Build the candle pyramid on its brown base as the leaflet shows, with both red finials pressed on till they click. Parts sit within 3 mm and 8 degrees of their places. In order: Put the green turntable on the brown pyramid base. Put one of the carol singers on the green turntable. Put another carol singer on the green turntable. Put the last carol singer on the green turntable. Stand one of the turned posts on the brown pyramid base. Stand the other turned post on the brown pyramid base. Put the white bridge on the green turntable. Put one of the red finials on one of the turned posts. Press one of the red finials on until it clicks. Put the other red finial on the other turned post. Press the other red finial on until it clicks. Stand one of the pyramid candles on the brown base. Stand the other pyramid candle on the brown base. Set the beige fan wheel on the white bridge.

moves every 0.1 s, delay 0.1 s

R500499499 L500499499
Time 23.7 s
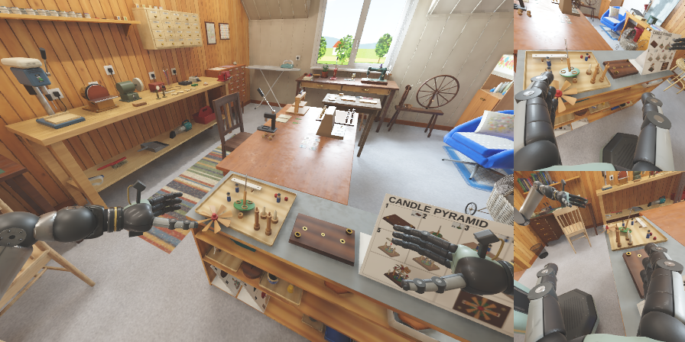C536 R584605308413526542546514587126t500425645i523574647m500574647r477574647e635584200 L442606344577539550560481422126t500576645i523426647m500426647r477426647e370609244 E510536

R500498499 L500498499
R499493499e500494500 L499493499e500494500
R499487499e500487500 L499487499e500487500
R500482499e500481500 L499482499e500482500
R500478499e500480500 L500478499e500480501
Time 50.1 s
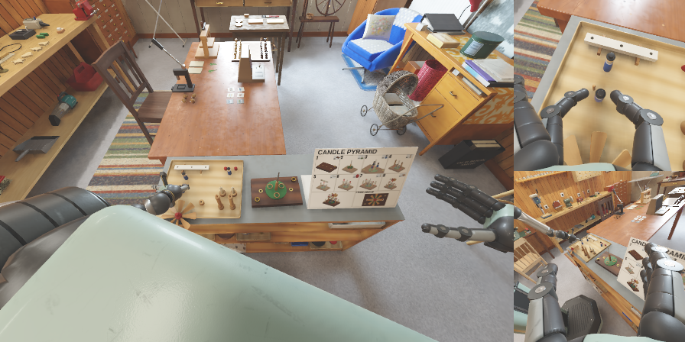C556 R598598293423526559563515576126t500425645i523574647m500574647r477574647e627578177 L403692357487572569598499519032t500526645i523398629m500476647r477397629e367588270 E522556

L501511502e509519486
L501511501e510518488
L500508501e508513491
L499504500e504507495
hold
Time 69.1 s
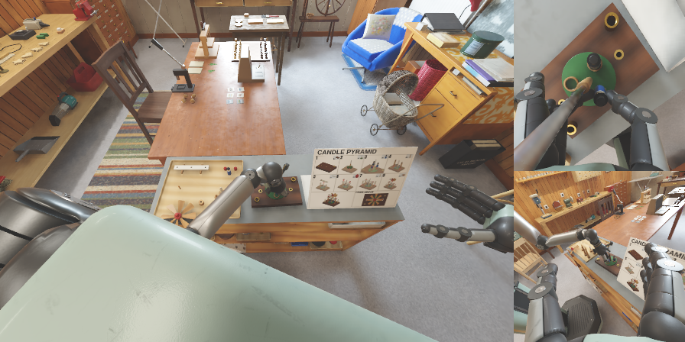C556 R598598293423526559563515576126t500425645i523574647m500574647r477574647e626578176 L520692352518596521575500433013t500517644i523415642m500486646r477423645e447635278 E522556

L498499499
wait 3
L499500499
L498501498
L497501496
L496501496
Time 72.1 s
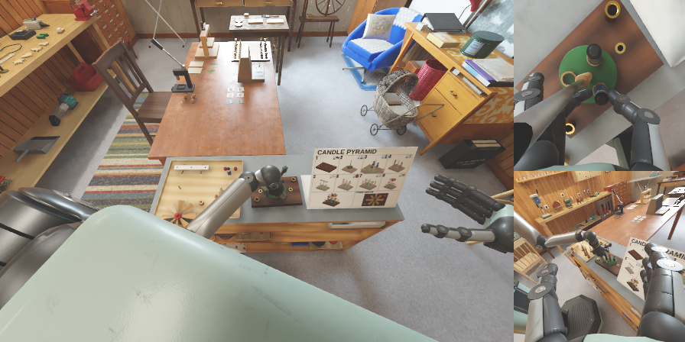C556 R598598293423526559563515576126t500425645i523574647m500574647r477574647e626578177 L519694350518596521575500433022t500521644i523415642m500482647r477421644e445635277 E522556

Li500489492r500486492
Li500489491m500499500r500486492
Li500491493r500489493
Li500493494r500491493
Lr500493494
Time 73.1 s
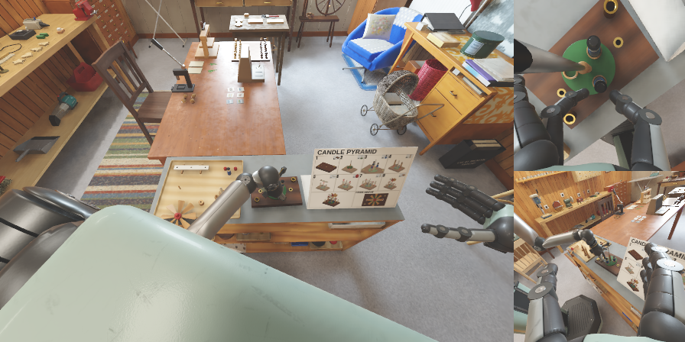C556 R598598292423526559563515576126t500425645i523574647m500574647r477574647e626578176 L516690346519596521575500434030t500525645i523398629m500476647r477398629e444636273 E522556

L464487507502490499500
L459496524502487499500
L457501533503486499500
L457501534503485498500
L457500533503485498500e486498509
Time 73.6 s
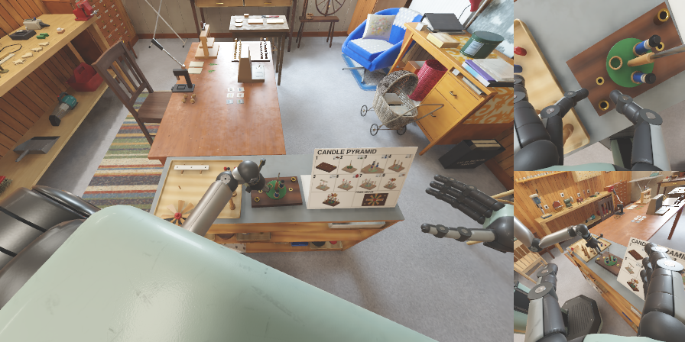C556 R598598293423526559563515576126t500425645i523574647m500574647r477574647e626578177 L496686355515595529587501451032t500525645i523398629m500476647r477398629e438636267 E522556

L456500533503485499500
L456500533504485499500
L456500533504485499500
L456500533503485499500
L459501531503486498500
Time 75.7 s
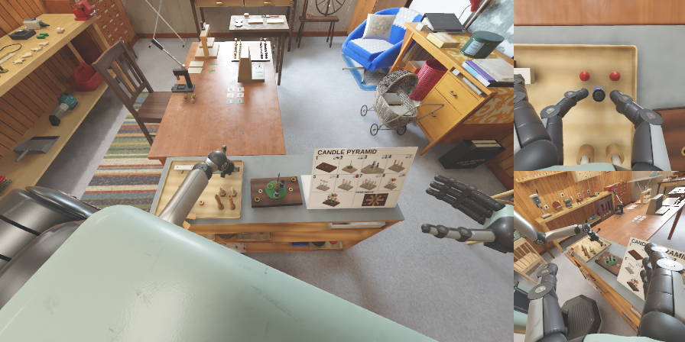C556 R598598292423526559563515576126t500425645i523574647m500574647r477574647e626578176 L460700384504591541600500492032t500525645i523398629m500476647r477398629e426633278 E522556

L499503499
hold
hold
L499500500t500497500m500503500
Lt500494500m500506500
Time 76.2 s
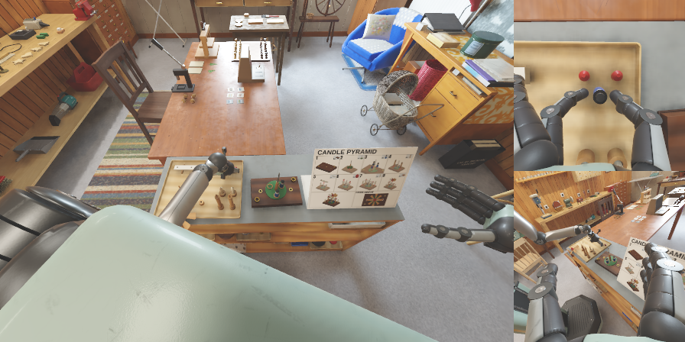C556 R598598292423526559563515576126t500425645i523574647m500574647r477574647e626578176 L460702384504591541600500492032t500525645i523398629m500476647r477398629e426633278 E522556

hold
Lt500494500m500506500
Lt500494500m500506500
Lt500494500m500506500
Lt500499499m500502499
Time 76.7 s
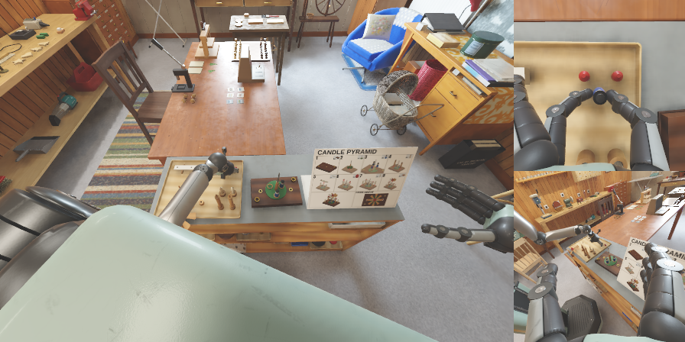C556 R598598292423526559563515576126t500425645i523574647m500574647r477574647e626578176 L460702384504591541600500492016t500518646i523398629m500483648r477398629e426633278 E522556

Lt500495497i500501501m500509496r500501501
Lt500490496i500504504m500516493r500503503
Lt500486494i500506505m500520491r500506505
Lt500487495i500506505r500506505
Li500506505r500506505
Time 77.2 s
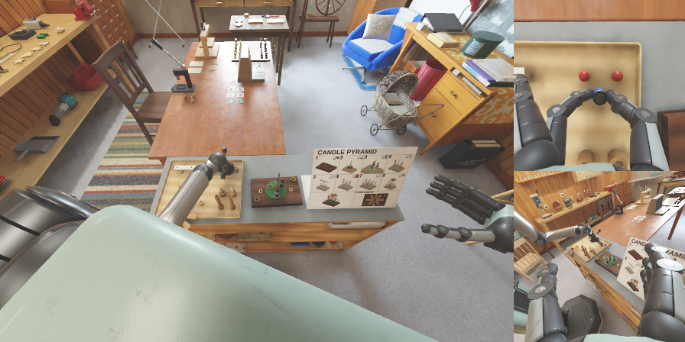C556 R598598292423526559563515576126t500425645i523574647m500574647r477574647e626578176 L460702384504591541600500492014t500517645i523402633m500485646r477401632e426633278 E522556

Li500507505r500506505
Lr500507505
Li500507504r500507504
L499498499i500507504r500507504
L499495499500502500500i500507504r500507504
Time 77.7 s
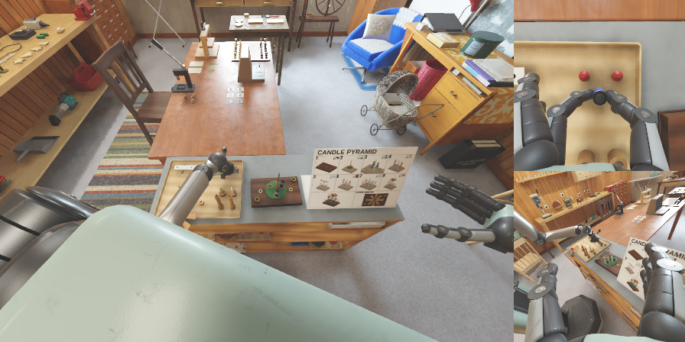C556 R598598292423526559563515576126t500425645i523574647m500574647r477574647e626578176 L460702384504591541600500492013t500516645i523411640m500485646r477411639e426633278 E522556

L499490499500505500500i500507504r500507504
L499482499500510500500i500506503r500507504e499500501
L501476499500515500500r500507503
L505476497500517500500
L513481493500518500500i500503501
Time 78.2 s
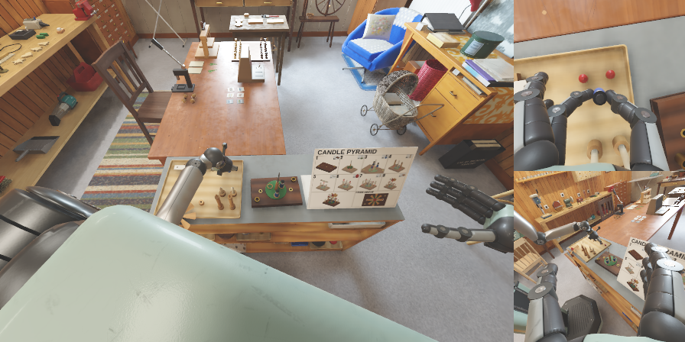C556 R598598292423526559563515576126t500425645i523574647m500574647r477574647e626578176 L461693384511591540597500474013t500516645i523420644m500485646r477421644e426633278 E522556

L523489489500518500500
L529495487500518500500
L533497486500518500500
L534498485500518500500e508500506
L534499485500518500500
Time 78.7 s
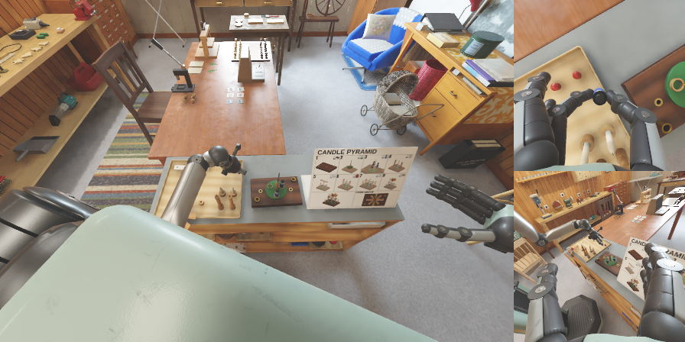C556 R598598293423526559563515576126t500425645i523574647m500574647r477574647e626578176 L476689377523591534582501443013t500516645i523423645m500485646r477423645e432634278 E522556

L533500485500518500500
L534499485500518499500
L534499485499517499500
L534499485499518500500
L534499486500518500500
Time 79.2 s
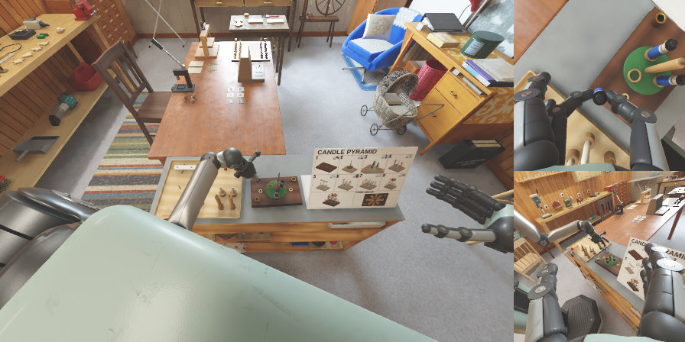C556 R598598292423526559563515576126t500425645i523574647m500574647r477574647e626578176 L495688369534591524559500419013t500516645i523423645m500485646r477423645e437634281 E522556

L534499485500518500500
L532499486500517500500
L524504489500513500500
L515509493500508500500
L506508497500504499500
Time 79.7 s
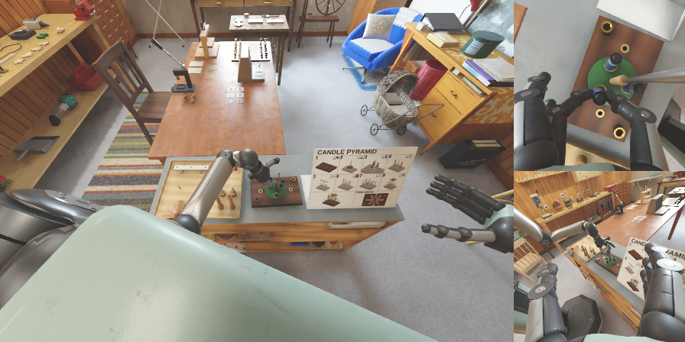C556 R598598292423526559563515576126t500425645i523574647m500574647r477574647e626578176 L512690362539591514533500405013t500516645i523423645m500485646r477423645e444632287 E522556

L500505499
hold
hold
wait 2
L498500499
L497502499
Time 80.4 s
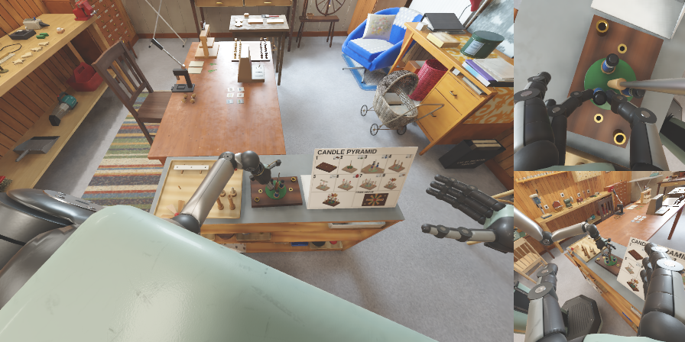C556 R598598292423526559563515576126t500425645i523574647m500574647r477574647e626578176 L513692362540591513530500405013t500516645i523423645m500485646r477423645e444632287 E522556

L496502500
L496502500500500501500
L497503499
L498503499
L498503499
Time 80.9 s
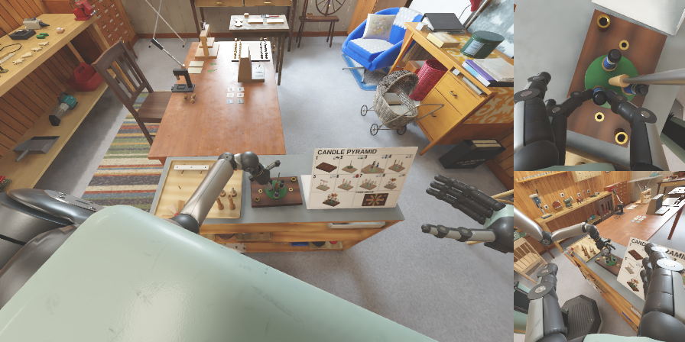C556 R598598292423526559563515576126t500425645i523574647m500574647r477574647e626578176 L512693362539591513530500405013t500516645i523423645m500485646r477423645e443632287 E522556

L499503500
L499502500
L499501500
hold
hold
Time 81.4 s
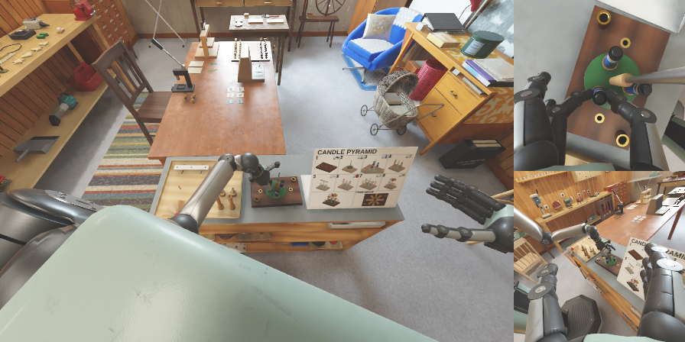C556 R598598292423526559563515576126t500425645i523574647m500574647r477574647e626578176 L512695362539591513530500405013t500516645i523423645m500485646r477423645e442632287 E522556

hold
Lt500494498m500510497
Lt500499500m500501500
Lt500501500m500499500
hold
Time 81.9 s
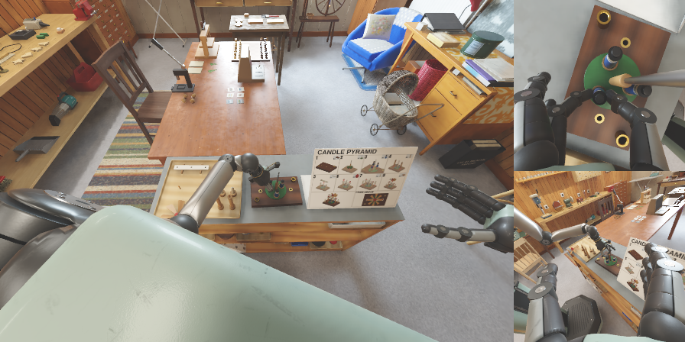C556 R598598292423526559563515576126t500425645i523574647m500574647r477574647e626578176 L512695362539591513531500405015t500517645i523423645m500484647r477423645e442632287 E522556

Lt500501499m500500499
Lt500501500i500498499m500499500r500498499
Lt500503500m500498500
Lt500503500m500498500
Lt500502500i500496498r500496498
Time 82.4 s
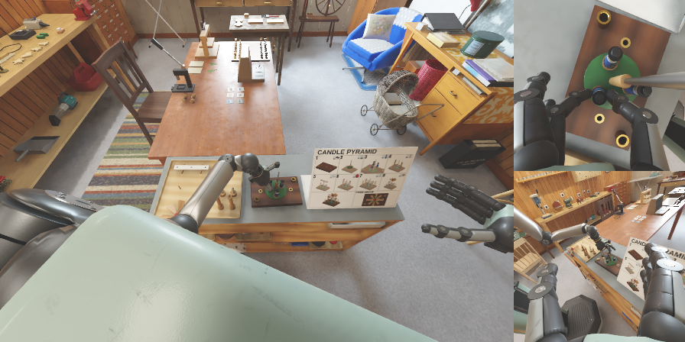C556 R598598292423526559563515576126t500425645i523574647m500574647r477574647e626578176 L512695362539591513531501405019t500519645i523422645m500482647r477422644e442632287 E522556

Li500488494r500489494
Lt500501500i500486492m500499500r500487492
Li500487492r500484490
Li500487491
Li500490492
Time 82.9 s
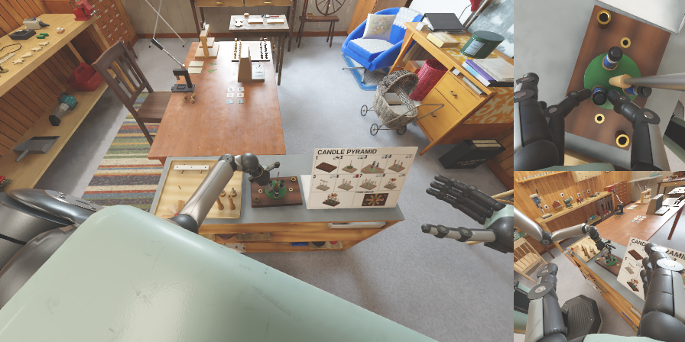C556 R598598292423526559563515576126t500425645i523574647m500574647r477574647e626578176 L512695362539591513531501405023t500521645i523408637m500480647r477409637e442632287 E522556

Lr500495496
L496497499t500504500i500497497m500496500r500495496
L491492497500499500500t500505500m500495500e495500499
L483484495500498501500
L473475493499497501500
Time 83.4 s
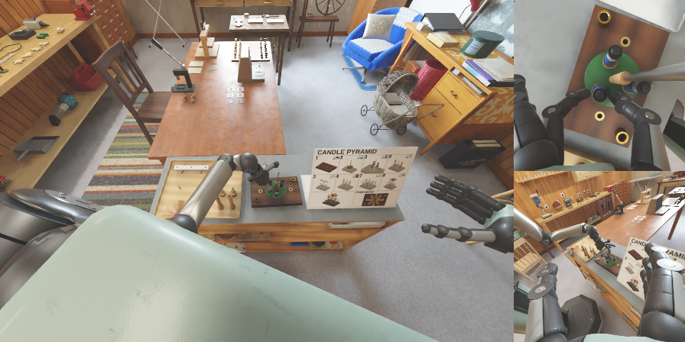C556 R598598292423526559563515576126t500425645i523574647m500574647r477574647e626578176 L509693361538591513532501405030t500525645i523398630m500477647r477398630e441632286 E522556

L470473491499496501500e498500498
L472475493499496502500e479495511
L475478494499497502500i500499500e451484528
L473478493498498502500e436474535
L466476490497497502500e432465534
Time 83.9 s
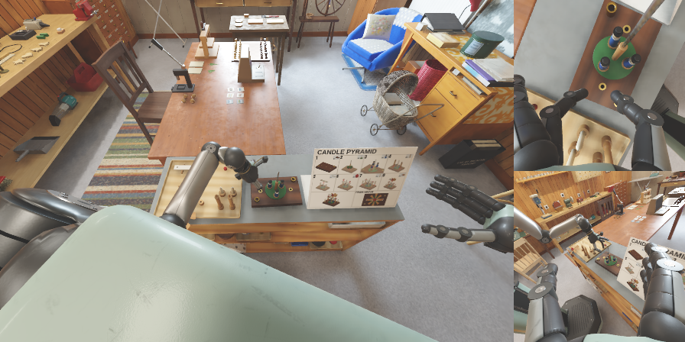C556 R598598293423526559563515576126t500425645i523574647m500574647r477574647e626578177 L497680358535592516537502407033t500526645i523398629m500475647r477398629e430630289 E522556

L461474486497496502500e434460527
L459477482497495502500e440459516
L458482479497495502500e443458507
L457489476497495502500e446457499
L456495474498494502500e453463488
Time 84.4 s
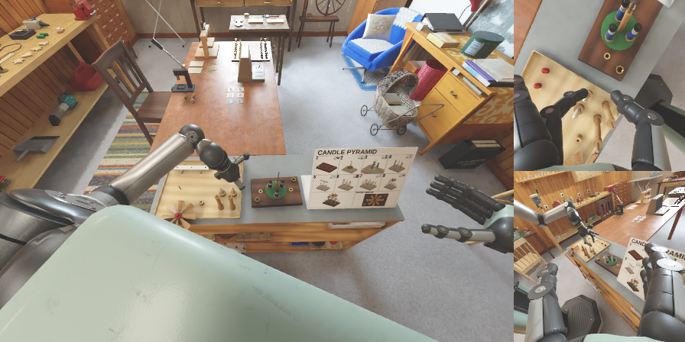C556 R598598292423526559563515576126t500425645i523574647m500574647r477574647e626578176 L477668351530594516545501411033t500526645i523397629m500475647r477398629e396610300 E522556

L455500473498494503500
L458503473498495502500
L469508480499496501500
L481512488499497501500
L491509495
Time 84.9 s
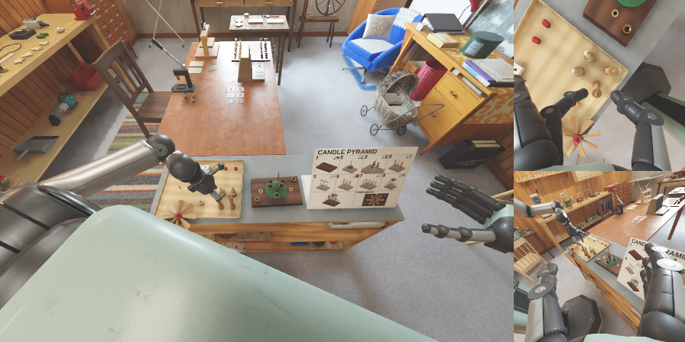C556 R598598293423526559563514576126t500425645i523574647m500574647r477574647e627578177 L456669338524596516554500416033t500526645i523397629m500475647r477398629e375592290 E522556

L497504499
L500501499
hold
hold
hold
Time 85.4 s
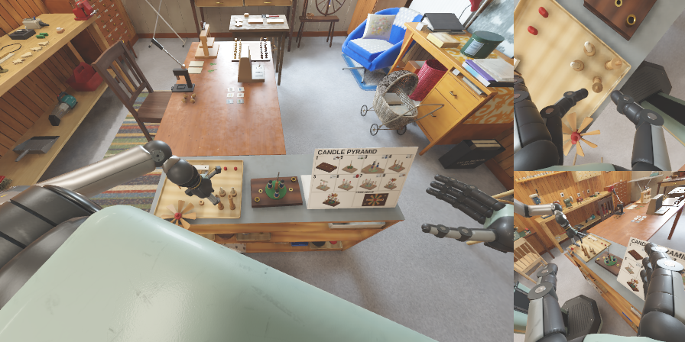C556 R598598293423526559563515576126t500425645i523574647m500574647r477574647e626578176 L453671337524596515555500416033t500526645i523397629m500475647r477398629e373592288 E522556

L500502501
L500506502
L500513503500501500500
L500519503
L501524501
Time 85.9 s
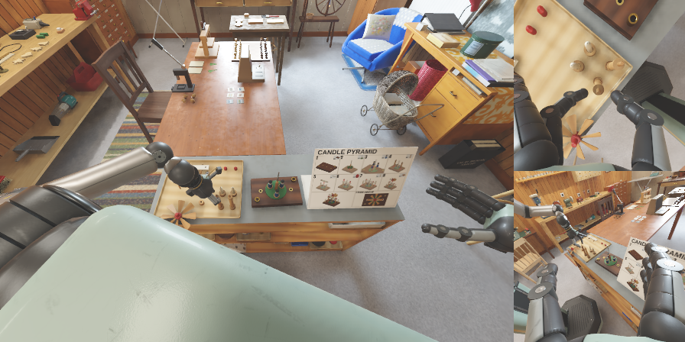C556 R598598293423526559563515576126t500425645i523574647m500574647r477574647e626578177 L453675338524596515554500416033t500526645i523397629m500475647r477398629e375594288 E522556

L500526500
L500522499
L499513499
L499506499
hold
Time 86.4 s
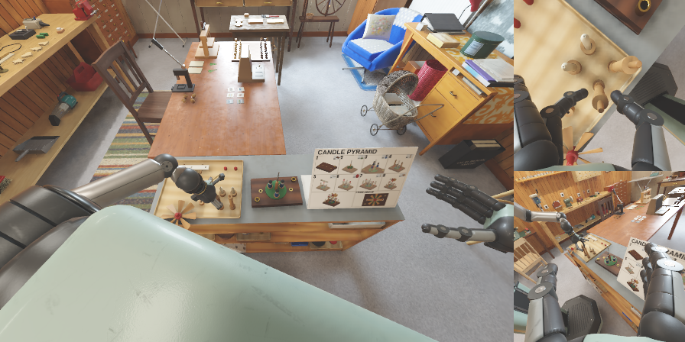C556 R598598293423526559563515576126t500425645i523574647m500574647r477574647e626578177 L454686338524596515554500416033t500526645i523397629m500475647r477398629e378600285 E522556

hold
Lt500498500m500502500
Lt500495500m500505500
hold
Lt500495500m500505500
Lt500495500m500505500
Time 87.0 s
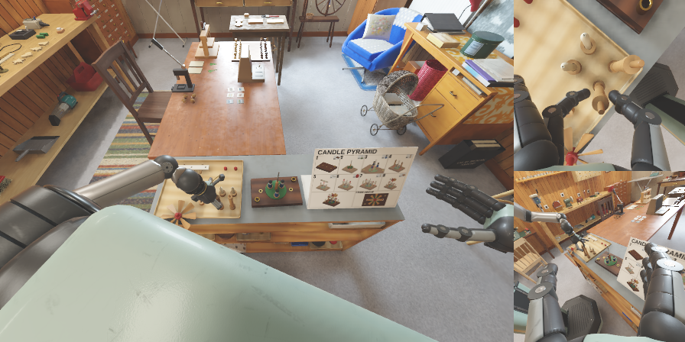C556 R598598293423526559563515576126t500425645i523574647m500574647r477574647e626578177 L454687338524596515554500416025t500523645i523397629m500479647r477398629e378600285 E522556

Lt500495500m500505500
Lt500495500m500505500
Lt500495500m500505500
Lt500495500m500505500
Lt500497499m500505498
Lt500492496i500503503m500515493r500504504
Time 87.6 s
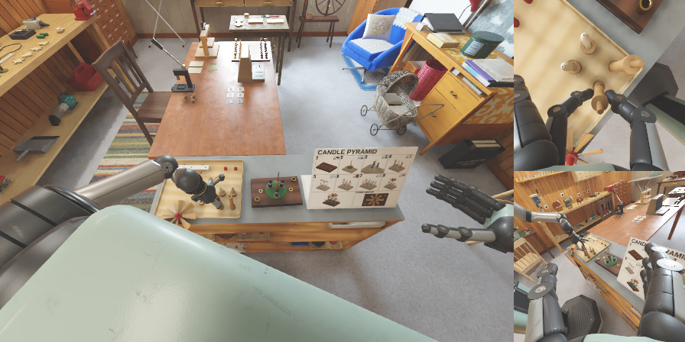C556 R598598293423526559563515576126t500425645i523574647m500574647r477574647e626578177 L454687338524596515554500416014t500517645i523397629m500485647r477398629e378600285 E522556

Lt500486493i500506505m500524488r500506505
Lt500484493i500506505m500525488
Lt500484493i500506505r500506505
Li500506505r500506505
Li500506505r500507505
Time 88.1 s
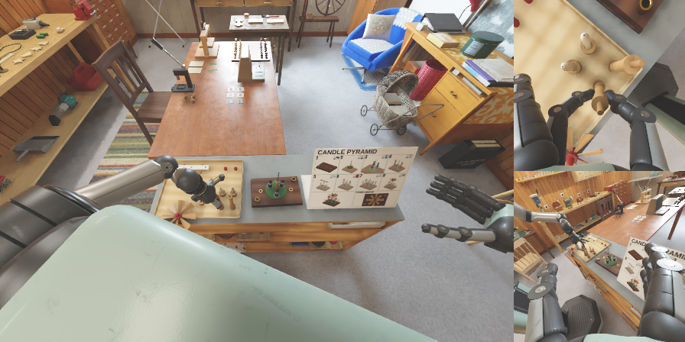C556 R598598293423526559563515576126t500425645i523574647m500574647r477574647e626578177 L454687338524596515554500416011t500516644i523404635m500487646r477404635e378600284 E522556

Li500506504
hold
Li500503502r500505503
L500499499i500505503r500505503
hold
Li500503502r500504502
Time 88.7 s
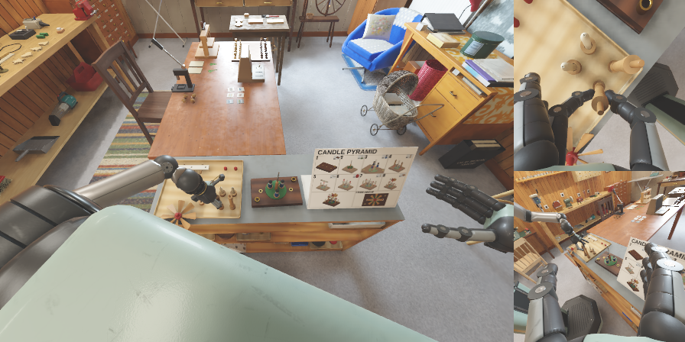C556 R598598293423526559563515576126t500425645i523574647m500574647r477574647e626578177 L454687338524596515554500416011t500516644i523412640m500487646r477414641e378600284 E522556

L500500499i500502501
hold
Lr500503501
L499498499i500502501
L499495499
L499491499i500502501r500503501
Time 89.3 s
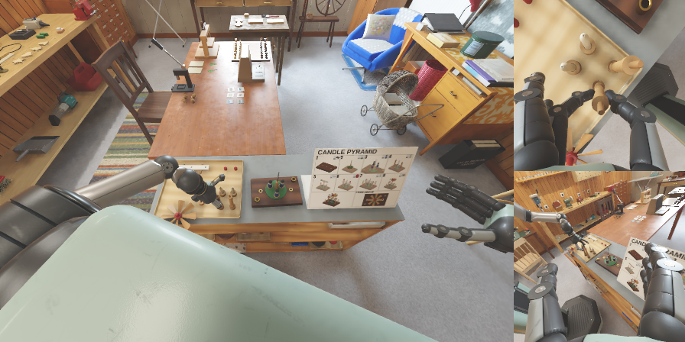C556 R598598293423526559563515576126t500425645i523574647m500574647r477574647e626578177 L454687338524596515554500416011t500516644i523416643m500487646r477420644e378600284 E522556

L500486499
L500477499
L499466500
L500461501
L504460503500501500500
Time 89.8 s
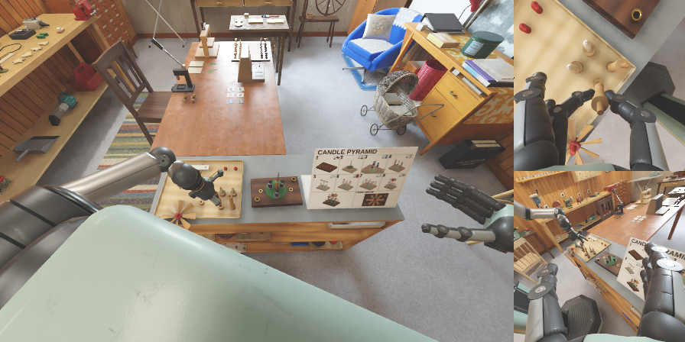C556 R598598293423526559563515576126t500425645i523574647m500574647r477574647e626578177 L454676338524596515554500416011t500516644i523418644m500487646r477422645e375595287 E522556

L512466508500503500500
L522475516500505500500e527522523
L530485522499506500500e534522531
L537492527499507500500e534505543
L542493530500508501500e535493549
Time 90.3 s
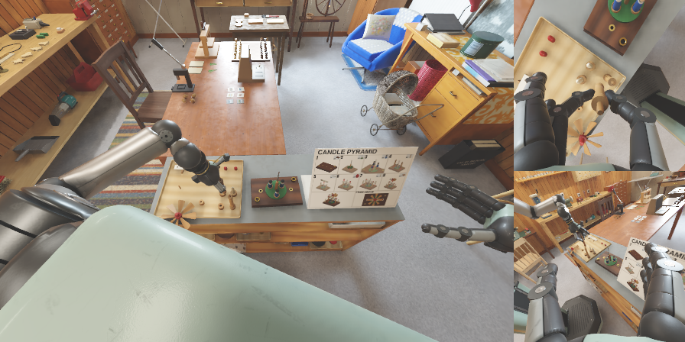C556 R598598293424526559563515576126t500425645i523574647m500574647r477574647e627578177 L466660346525596513547500412011t500516644i523418644m500487646r477422645e387597305 E522556

L544493529500508501500e538489548
L544492529500508501500e539487544
L544492530500509500500e541485540
L543493530501509500500e541481536
L543494530501508500500e542477534
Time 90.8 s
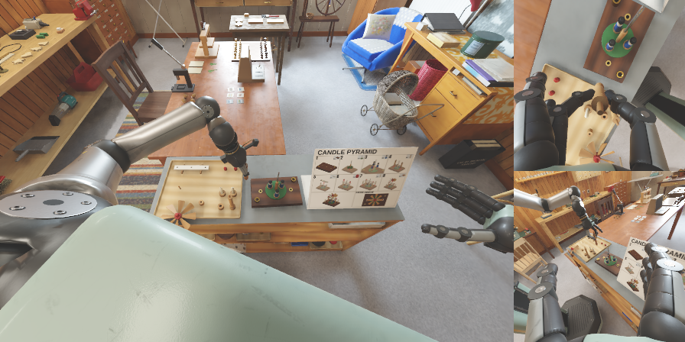C556 R598598292423526559563515576126t500425645i523574647m500574647r477574647e626578176 L488658361525596509534500406011t500516644i523418644m500487646r477422645e404592324 E522556

L544494530500508500500e545475531
L544494530500508500500e548477526
L542496525501508500500e548485518
L538501516501507500500
L535507506501506500500
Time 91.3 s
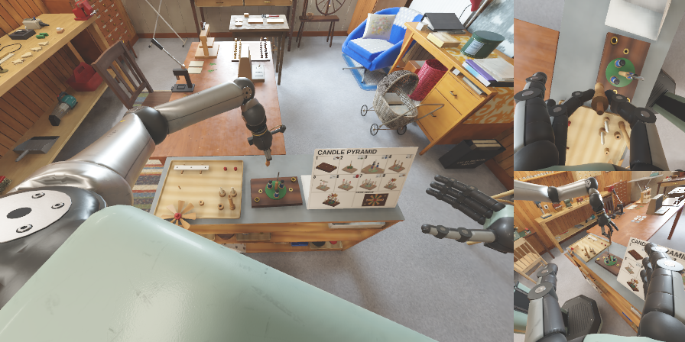C556 R598598292423526559563515576126t500425645i523574647m500574647r477574647e626578176 L512656377526597505518500402011t500516644i523418644m500487646r477422645e429580339 E522556

L532513496501506500500
L529519486501505500500
L527525476500503500500
L524529469500503499500
L523530465501503499500
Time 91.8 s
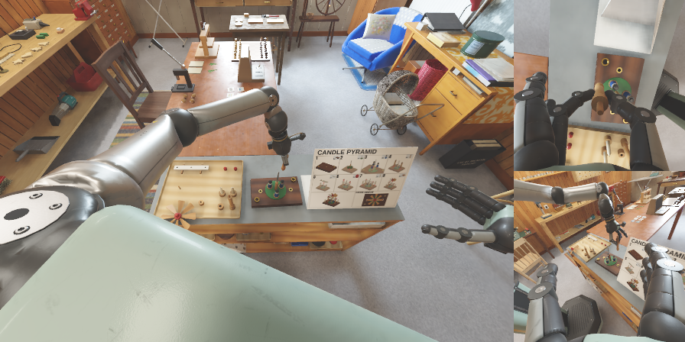C556 R598598292423526559563515576126t500425645i523574647m500574647r477574647e626578176 L531666371526597502508500400011t500516644i523418644m500487646r477422645e448586338 E522556

L519530467
L514527476500501500500
L508521486
L502512494
L499505498
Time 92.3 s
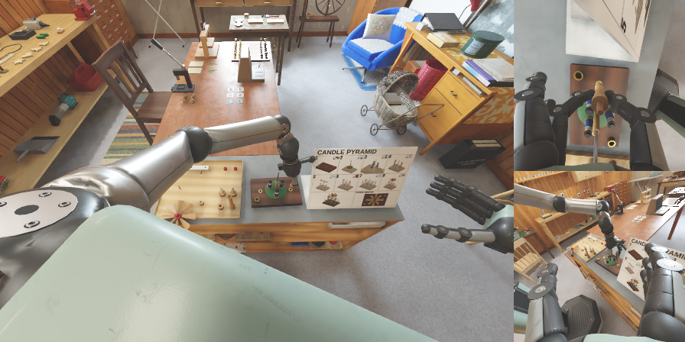C556 R598598292423526559563515576126t500425645i523574647m500574647r477574647e625578176 L539680359526597502505500400011t500516644i523418644m500487646r477422645e453593334 E522556

hold
hold
hold
hold
hold
hold
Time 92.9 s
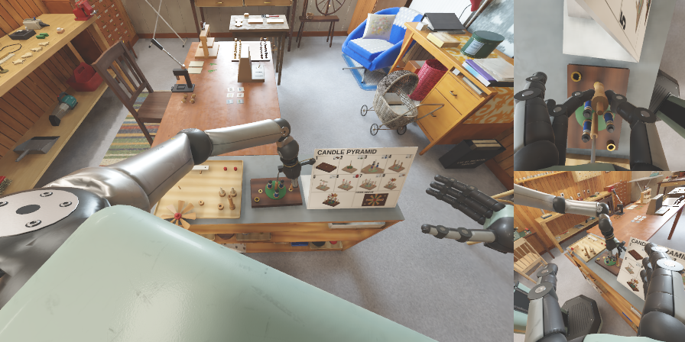C556 R598598292423526559563515576126t500425645i523574647m500574647r477574647e626578176 L539682359526597502505500400011t500516644i523418644m500487646r477422645e453594333 E522556

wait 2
L498499500
L497500501501500499500
L497501502
L497502501
L498503500501500500500
L499503499
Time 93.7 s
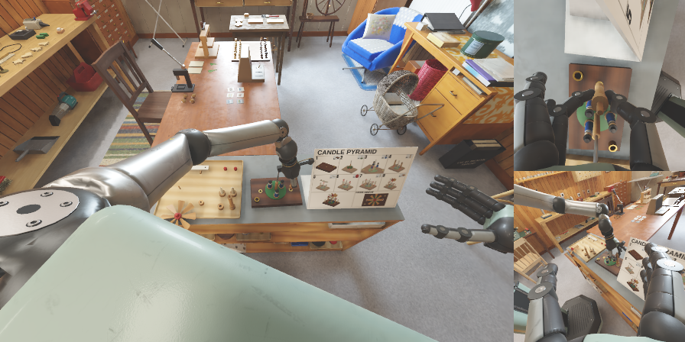C556 R598598292423526559563515576126t500425645i523574647m500574647r477574647e626578176 L539682360526596503505501400011t500516644i523418644m500487646r477422645e452594333 E522556

L499503499
L499504499
L499504499
L499504499
L499504500
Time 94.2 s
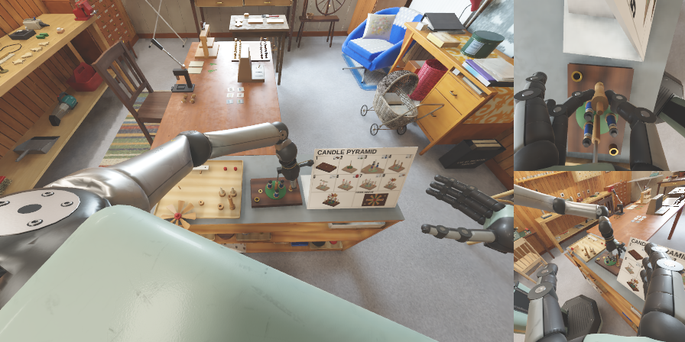C556 R598598292423526559563515576126t500425645i523574647m500574647r477574647e626578176 L539685359526596503505502400011t500516644i523418644m500487646r477422645e452595332 E522556

L499504500
hold
L498501499
hold
hold
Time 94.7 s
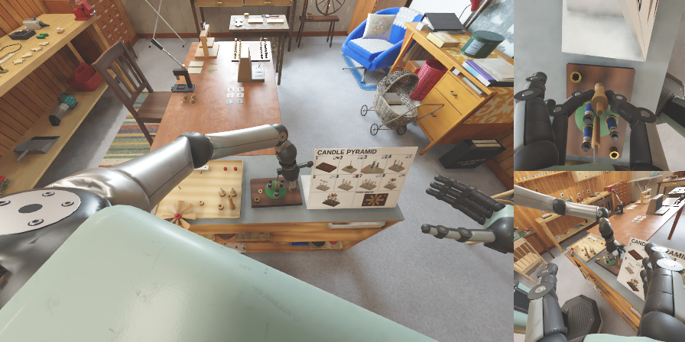C556 R598598292423526559563515576126t500425645i523574647m500574647r477574647e626578176 L539687359526596503505502400011t500516644i523418644m500487646r477422645e453596332 E522556

hold
Lt500491497i500501500m500513495
Lt500499500i500501500m500501500
Lt500501500i500499500m500499500
Li500499500
Lt500501499m500500499
Lt500501499m500500499
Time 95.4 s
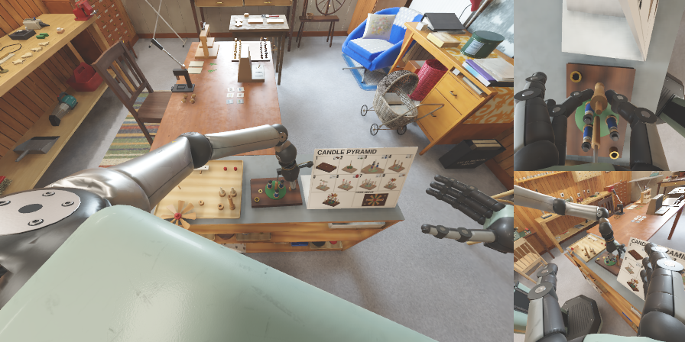C556 R598598292423526559563515576126t500425645i523574647m500574647r477574647e626578176 L539687359526596503505502400015t500517645i523417643m500485647r477422645e453596332 E522556

Lt500505500m500496500
Lt500507500i500490494m500493500r500488494
Li500489493m500494500r500486492
Lt500503500i500489493m500497500r500483490
Li500491493r500485490
